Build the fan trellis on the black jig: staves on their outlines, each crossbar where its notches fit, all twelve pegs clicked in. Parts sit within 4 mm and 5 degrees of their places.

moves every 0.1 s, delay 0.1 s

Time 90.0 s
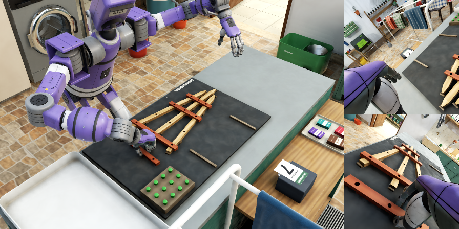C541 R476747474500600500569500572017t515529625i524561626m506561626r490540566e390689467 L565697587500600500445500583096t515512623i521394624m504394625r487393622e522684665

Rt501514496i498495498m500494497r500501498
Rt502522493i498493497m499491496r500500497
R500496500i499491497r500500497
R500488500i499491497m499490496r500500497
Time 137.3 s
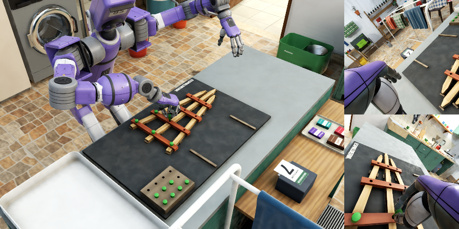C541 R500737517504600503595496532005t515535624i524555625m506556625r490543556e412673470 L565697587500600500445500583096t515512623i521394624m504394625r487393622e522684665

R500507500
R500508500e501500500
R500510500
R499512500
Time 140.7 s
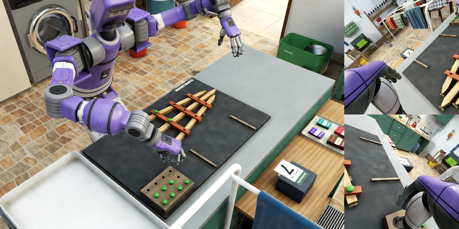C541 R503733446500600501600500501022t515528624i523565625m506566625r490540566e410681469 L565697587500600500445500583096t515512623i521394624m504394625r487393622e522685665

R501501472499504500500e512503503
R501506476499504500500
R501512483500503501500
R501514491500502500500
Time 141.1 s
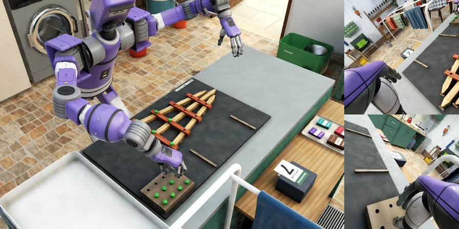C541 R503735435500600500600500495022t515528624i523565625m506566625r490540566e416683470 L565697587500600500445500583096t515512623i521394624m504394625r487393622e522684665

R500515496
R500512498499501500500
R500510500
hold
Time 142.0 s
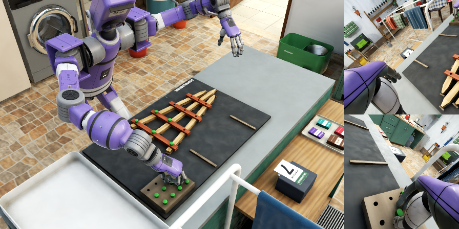C541 R503741433500600500600500493018t515530624i523563625m506563625r490540566e416686470 L565697587500600500445500583096t515512623i521394624m504394625r487393622e522684665

Rt500504500i500495500m500495500
Rt500504500m500495500
Ri500495500m500495500
Rt500499500m500500499
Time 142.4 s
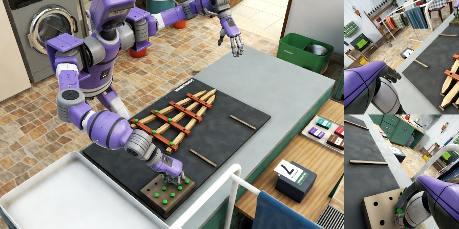C541 R503741433500600500600500493010t515534625i524558626m506558626r490540566e416686470 L565697587500600500445500583096t515512623i521394624m504394625r487393622e522684665

Rt500508498i499497499m500497498r500500499
Rt501516494i499495497m500494496r500500497
Rm500494498
R500496500t501514495i499494497m499493497r500500497
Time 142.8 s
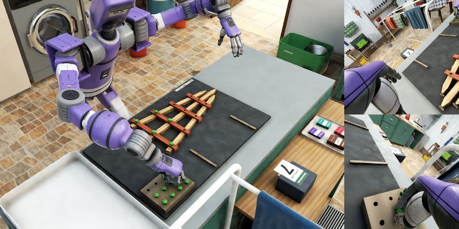C541 R503741433500600500600500493007t515536624i524557625m507558625r490540564e416686470 L565697587500600500445500583096t515512623i521394624m504394625r487393622e522684665

R500488500i499493498r500500497
R501478502500499500500t501512496m499492497
R501472506500497500500r500500497
R503476517500496499500e494485499
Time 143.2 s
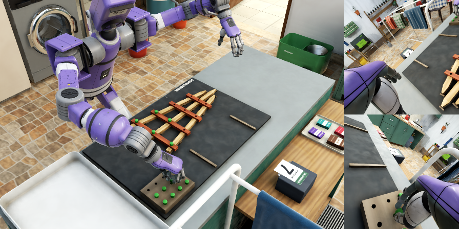C541 R503735434500600500600500494006t515536624i524557625m506557625r490540561e416683470 L565697587500600500445500583096t515512623i521394624m504394625r487393622e522684665

R506485533501494499500i498494498r500501497e489486499
R508495546501493499500
R510499552501492499500t502515495i498493497m500492496r500501498
R510500554501492499500t502517494i498491497m500491496r500501498
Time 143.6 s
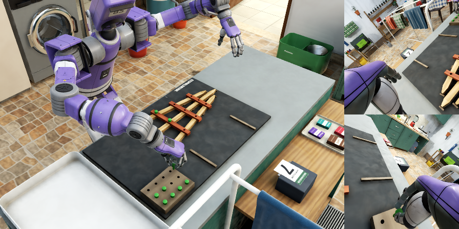C541 R506730449501600500600499503006t515536624i524557625m506557625r490541558e411679469 L565697587500600500445500583096t515512623i521394624m504394625r487393622e522684665

R511500555501492499500t502518493m500490495e500493501
R510500553501492500500r500501499e504492502
R510500550501492499500i498491496r500501500e506494502
R509501547501493499500e507496502
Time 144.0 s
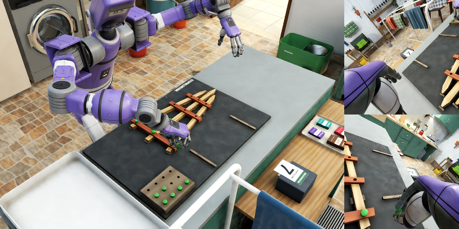C541 R510730471502600501599498515006t516536624i524557625m506557625r490542556e412676470 L565697588500600500445500583096t515512623i521394624m504394625r487393622e522685665

R508500542501494499500e509493503
R508500539501494500500
R507499536501494500500t501512496i499494498m499493497r500501499
R506501532501495499500
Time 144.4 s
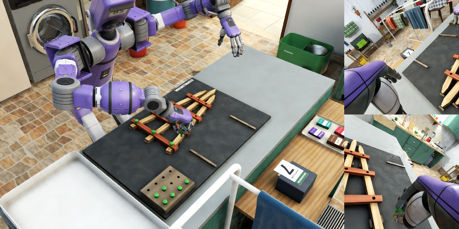C541 R513730489503600502597497524006t516536624i523557625m507557625r490543556e416673471 L565697587500600500445500583096t515512623i521394624m504394625r487393622e522684665

R505501528500496499500
R505504524500496499500
R504508518501496500500
R502512512501497500500
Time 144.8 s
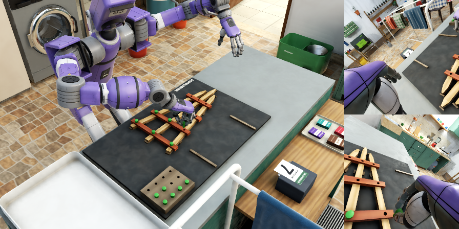C541 R515731500504600503595496530006t516536624i524557625m506557625r490544555e420674472 L565697588500600500445500583096t515512623i521394624m504394625r487393622e522684665

R501512506
R500510503
R500506501
hold
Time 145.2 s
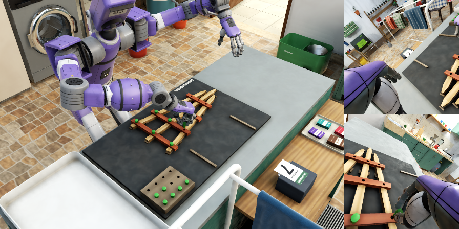C541 R515735503504600503595495532006t516536624i524557625m506557625r490544555e421676472 L565697587500600500445500583096t515512623i521394624m504394625r487393622e522684665

hold
hold
R500502499
R500504499e499499500
R499506500e500500500
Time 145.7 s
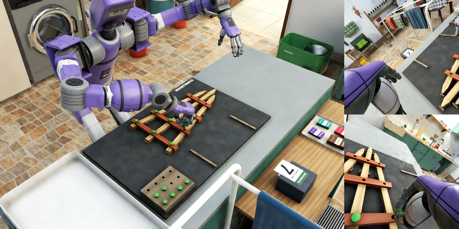C541 R515736503504600503595495532006t516536624i524557625m506557625r490544555e421676472 L565697587500600500445500583096t515512623i521394624m504394625r487393622e522684665

R499506500e500500500
R500507500
R500508500
R500510500
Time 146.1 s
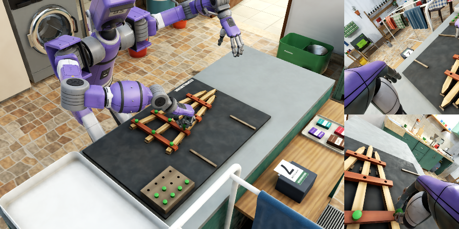C541 R515738503504600503595495532006t516536624i524557625m506557625r490544555e421676472 L565697587500600500445500583096t515512623i521394624m504394625r487393622e522684665

R499512500500499500500t501514495i498492497m500492496
R500513500t501516495i498491497m500491496
R499513500t501518494i498490497
R499512500i498491497
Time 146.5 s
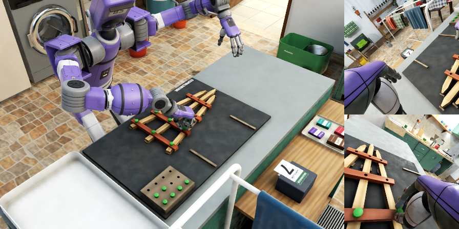C541 R515741503505600503594494532006t516536624i523556625m506556625r490544555e421678472 L565697588500600500445500583096t515512623i521394624m504394625r487393622e522684665

hold
hold
R500504500t501514495i499494497m500493497
R500501500t500505499i500498499m500498499
R500500500t500499500i500501500m500501500
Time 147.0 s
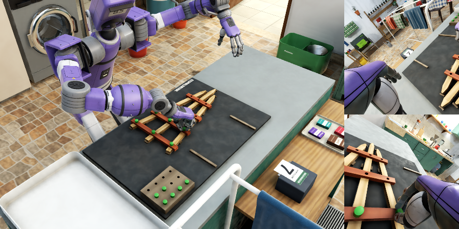C541 R515742503505600503594495532006t515535624i524556625m506557625r490544555e421678472 L565697588500600500445500583096t515512623i521394624m504394625r487393622e522684665

Rt500499500
R500500500t500498500i500502500m500502500
R500498500t500498500i500502500m500502500
R500492500t500494500i500507500m500506500r500499502
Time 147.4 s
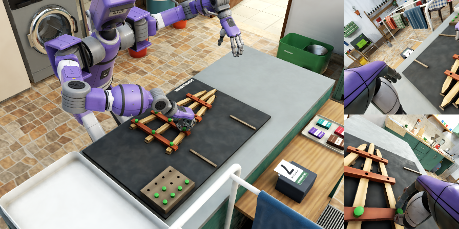C541 R515742503504600503594495532011t515533624i524559625m506559625r490544555e421678472 L565697587500600500445500583096t515512623i521394624m504394625r487393622e522684665

R499485499500501500500t500495500m500507500r500498506
R498481493500502500500t500497500m500505500r500497506
R496481486499503500500r500498507e491490499
R494487474499504501500r500499505e489494498
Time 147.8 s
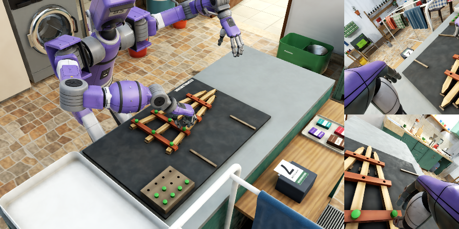C541 R515735500504600503595495530022t515528624i524565625m506566625r490541562e419675472 L565697587500600500445500583096t515512623i521394624m504394625r487393622e522684665

R491494464500505501500e485500496
R489499456500506501500r500500502e483505495
R487500451499507501500e482506495
R487501450499507501500e485507496
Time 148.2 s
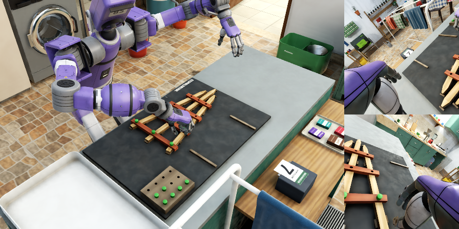C541 R510733482503600502598497522022t515528624i524565625m506566625r490540566e412676470 L565697587500600500445500583096t515512623i521394624m504394625r487393622e522684665

R487500448500507501500e487506496
R487501449500507501500e491506497
R488500451499507501500e492504499
R488500453499507501500e497504499
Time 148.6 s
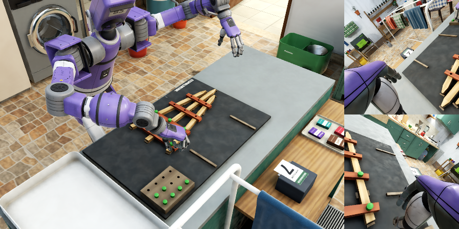C541 R505733461502600501599498512022t515528624i524565625m506566625r490540566e408679469 L565697587500600500445500583096t515512623i521394624m504394625r487393622e522684665

R489499456499506501500
R490500460499506501500
R490500462499506500500
R491501465499505500500
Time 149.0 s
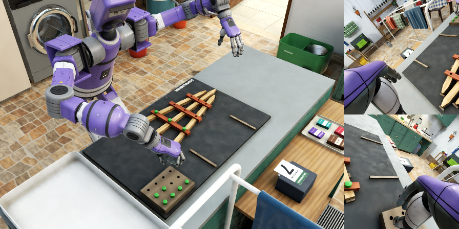C541 R501733443501600501600499503022t515528624i524565625m506566625r490540566e409681468 L565697587500600500445500583096t515512623i521394624m504394625r487393622e522685665

R492500467499504501500
R493501471500504501500
R494502474500504500500
R495507479499503501500
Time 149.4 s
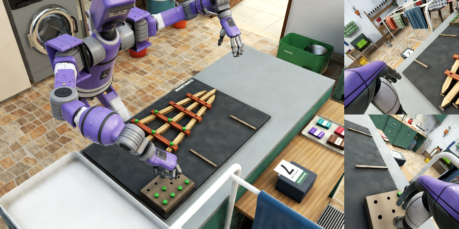C541 R498733431501600501600499497022t515528624i524565625m506566625r490540566e412683469 L565697587500600500445500583096t515512623i521394624m504394625r487393622e522685665

R497511486499503501500
R498514492e504503501
R499515496
R500512498
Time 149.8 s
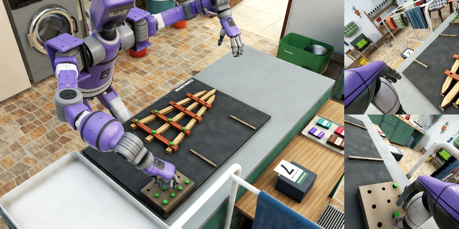C541 R497739426500600500600500494022t515528624i524565625m506566625r490540566e415686470 L565697587500600500445500583096t515512623i521394624m504394625r487393622e522684665

R500510500500501500500
hold
R499502500
hold
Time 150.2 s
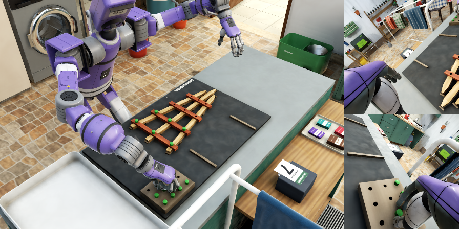C541 R497741426500600500600500493022t515528624i524565625m506566625r490540566e415687470 L565697587500600500445500583096t515512623i521394624m504394625r487393622e522684665

R500500500
Rt500502500i500498500m500498500
Rt500505500i500496500m500496500
Ri500496500m500496500
Rt500504500i500496500m500496500
Rt500504500i500495500m500496500
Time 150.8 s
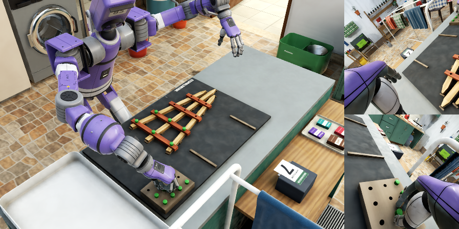C541 R497741426500600500600500493014t515533624i524561625m506562625r490540566e415687470 L565697587500600500445500583096t515512623i521394624m504394625r487393622e522684665

Rt500504500m500496500
Rt500499500i500495500m500496500
Rt500499500i499500500m500495500
Rt500505498i499498499m500499499
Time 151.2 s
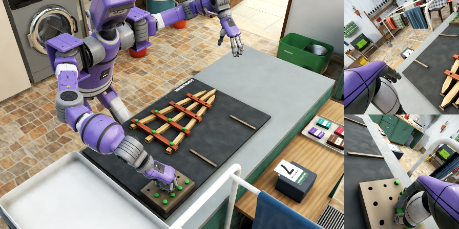C541 R497741426500600500600500493010t515533625i524557626m506558625r490540566e415687470 L565697587500600500445500583096t515512623i521394624m504394625r487393622e522684665

Rt501515496i499496498m500498498r500500498
Rt502521493i499492497m500495497r500500497
Rt501515496i499493498
R500499500i498492497r500500497
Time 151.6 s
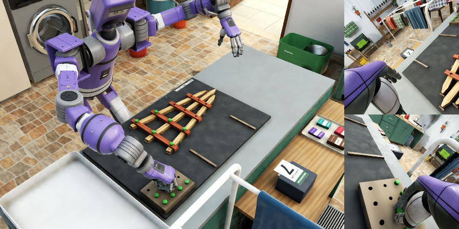C541 R497741426500600500600500493006t515536624i524558625m506558625r490540564e415687470 L565697587500600500445500583096t515512623i521394624m504394625r487393622e522684665

R500492500t501514495r500500497
R501483500
R501475503500499500500m499493497r500500497
R503473509500497500500t502515495i499491497
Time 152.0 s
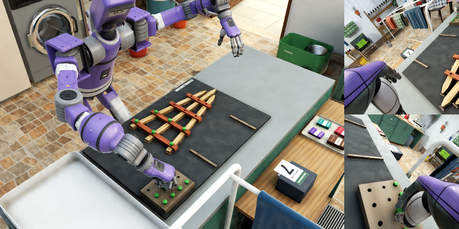C541 R497737426500600500600500493006t515536624i524558625m507557625r490540560e415684470 L565697587500600500445500583096t515512623i521394624m504394625r487393622e522684665

R508481523500496499500r500501497
R513490537500496499500i498491497e488489498
R515497547500495500500t502516495r500501498e489489499
R517499551501494500500t502518493i497490496m500492496r500501499e494491500
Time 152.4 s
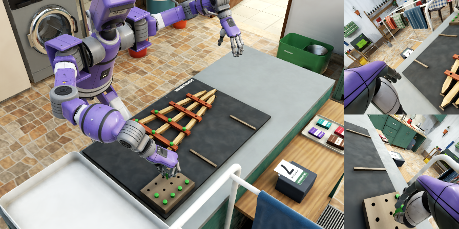C541 R500730435501600500600499498006t515536624i524558625m506557625r490541557e411681469 L565697587500600500445500583096t515512623i521394624m504394625r487393622e522684665

R518500553501494499500i498489496e499492501
R518500552501494499500r500501499e503494501
R518500553501494499500e507494502
R518500554501494499500e510493503
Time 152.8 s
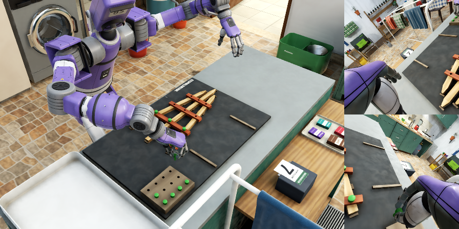C541 R508730460501600500600499508005t515537624i524558625m506557625r490543556e411676470 L565697587500600500445500583096t515512623i521394624m504394625r487393622e522684665

R518501554501494499500e513492504
R518500554501494499500e515492505
R518499553501494499500e520490507
R516500549501495500500e521491508
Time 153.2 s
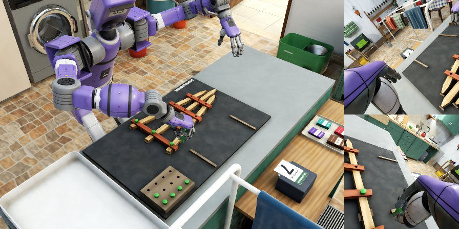C541 R515730483503600501599497516005t515537624i524558625m506557625r490543556e418672472 L565697587500600500445500583096t515512623i521394624m504394625r487393622e522684665

R516500547500495500500
R515500543500495499500
R514500542501495499500
R513500538501496499500
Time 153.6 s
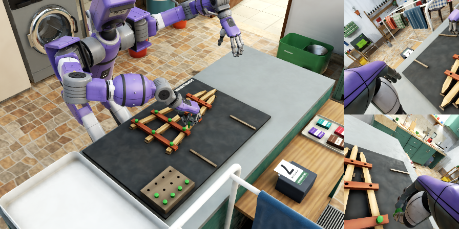C541 R521730502503600502597497523005t515537624i524558625m506557625r490543556e427670476 L565697587500600500445500583096t515512623i521394624m504394625r487393622e522685665

R512500535501496499500e518494510
R511500532
R509501528500497500500
R508502524500497500500
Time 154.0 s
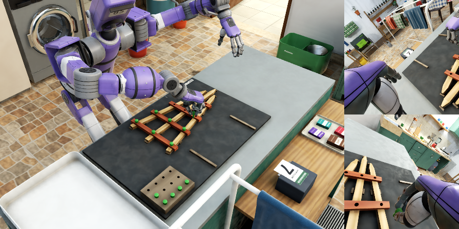C541 R526730517503600503596496528005t515537624i524558625m506557625r490543556e434668480 L565697587500600500445500583096t515512623i521394624m504394625r487393622e522684665

R507506519500497499500
R505510514
R502513508501499500500
R501512503501499500500
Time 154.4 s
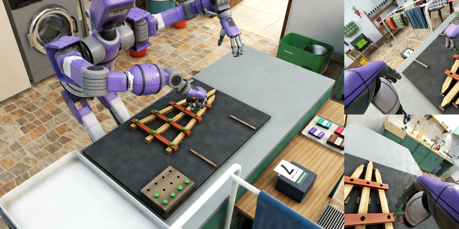C541 R528733525504600503595495531005t515537624i524558625m506557625r490543556e439670482 L565697587500600500445500583096t515512623i521394624m504394625r487393622e522684665

R501507500
R500502500
hold
hold
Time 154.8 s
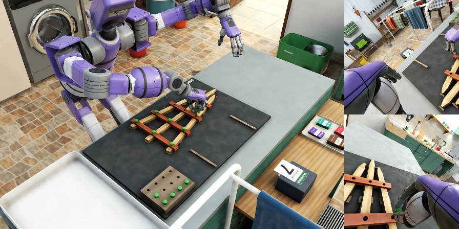C541 R528735525504600504595495532005t515537624i524558625m506557625r490543556e439671482 L565697587500600500445500583096t515512623i521394624m504394625r487393622e522684665

R499502499499500500500
R499505499499500499500
R499506500
R499507500e501499501
